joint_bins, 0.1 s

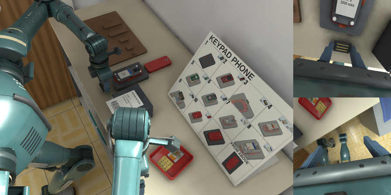R joints 94 45 -64 115 -74 115 -106, 374 -182 220, 0 0 -100, 0 -100 0, 110. L joints 82 71 -89 132 84 -87 78, 329 261 28, 0 0 -100, 28 -96 0, 44. Torso joints 255. Base. Camera 348 -430 841, 13 58 -80, 98 -21 0

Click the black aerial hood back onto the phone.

128 128 128 128 128 128 128 255 128 128 128 128 129 127 128 71 128 128 128 128
